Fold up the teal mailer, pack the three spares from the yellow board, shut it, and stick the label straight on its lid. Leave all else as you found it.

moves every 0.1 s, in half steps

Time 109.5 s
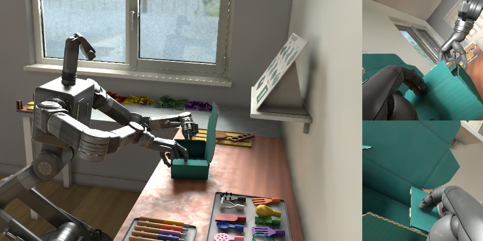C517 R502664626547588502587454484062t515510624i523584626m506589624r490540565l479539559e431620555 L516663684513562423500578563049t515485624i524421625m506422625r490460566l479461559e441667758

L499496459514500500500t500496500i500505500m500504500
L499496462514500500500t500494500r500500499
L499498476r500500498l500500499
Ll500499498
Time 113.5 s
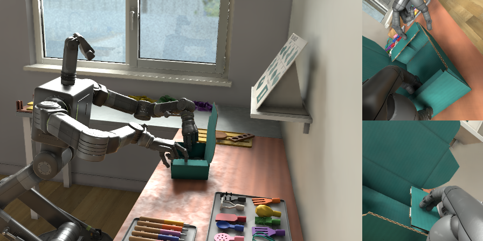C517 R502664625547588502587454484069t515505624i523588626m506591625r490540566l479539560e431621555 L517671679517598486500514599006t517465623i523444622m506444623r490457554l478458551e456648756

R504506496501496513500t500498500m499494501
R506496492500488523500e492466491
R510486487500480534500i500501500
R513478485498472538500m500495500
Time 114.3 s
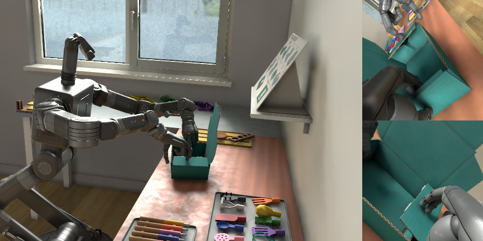C517 R503659621515599506596484521069t515503624i523590626m506585625r490540566l479539560e425607550 L517671679517598486500514599006t517465623i523444622m506444622r490457554l478458551e456648757

R516492482490438510500m500504500
R517496480491436506500i501500500m500504500
R517498480494436500500
R518502482494436497500
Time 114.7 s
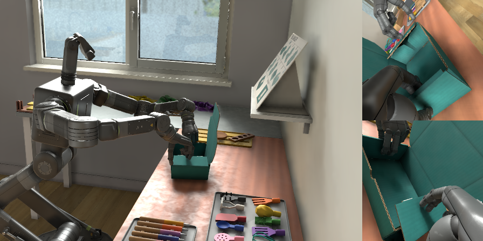C517 R506657617508600505576490564072t515503624i524591625m506590625r490540566l479539560e424607549 L517671679517598486500514599006t517465623i523444622m506444622r490457554l478458551e456648757

R518504482497436491500
R520508483501436487500i500499500
R521510485510438484500
R521512487518440482500e518552516
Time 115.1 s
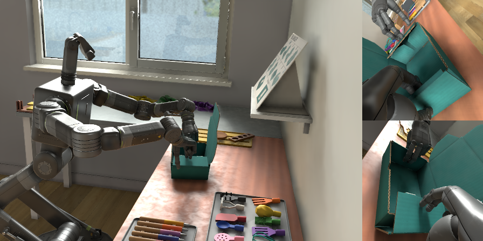C517 R510658614513598513543483589072t515503624i524591625m506590625r490540566l479539560e427615551 L517671679517598486500514599006t517465623i523444622m506444622r490457554l478458551e456648757

R521516487527446482500
R523520489535452482500
R520524492545460483500i500499500
R518524496552466485500
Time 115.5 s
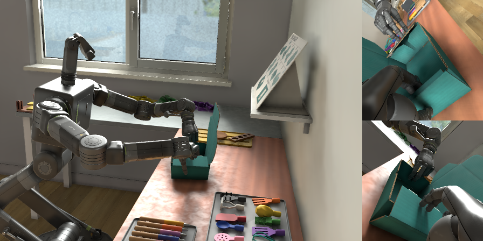C517 R513660613517591538514460591072t515503624i524591625m506590625r490540566l479539560e431627556 L517671679517598486500514599006t517465623i523444622m506444622r490457554l478458551e456648757

R516524499557476489500e528586560
R511526503559484492500e528590571
R507524504548492497500e519568560
R504516504e511534534
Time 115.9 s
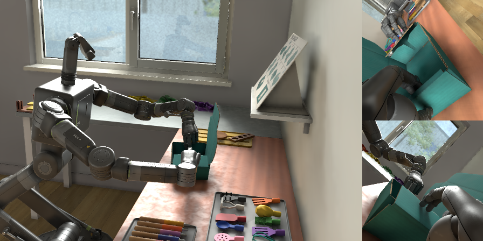C517 R515664615515567572500427568072t515503624i524590625m506590625r490540566l479539560e436643568 L517671679517598486500514599006t517465623i523444622m506444622r490457554l478458551e456648757

hold
hold
hold
hold
R504502499
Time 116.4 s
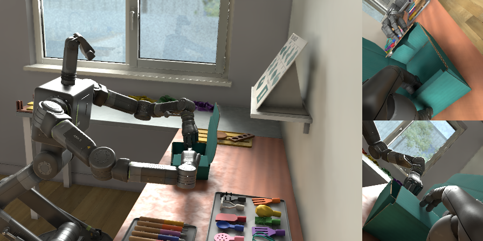C517 R515664615515567572500427568072t515503624i524590625m506590625r490540566l479539560e436644569 L517671679517598486500514599006t517465623i523444622m506444622r490457554l478458551e456648757

R506504497i499499500
hold
hold
hold
R506500503504500501500t500505500i500499500m500494500
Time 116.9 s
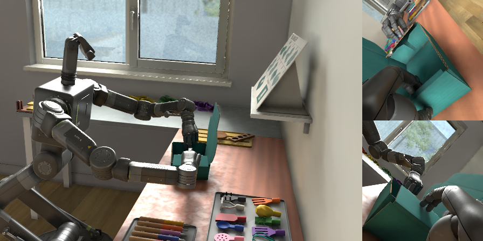C517 R515664615515567572500427568072t515503624i523591625m506590625r490540566l479539560e437644569 L517671679517598486500514599006t517465623i523444622m506444622r490457554l478458551e456648757

R508498506508500500500t500511500m500489500
R507496510t500512500m500488500
R507498513t500511500m500503500e503510511
R504498516t500499500i500497500m500501499e501510507
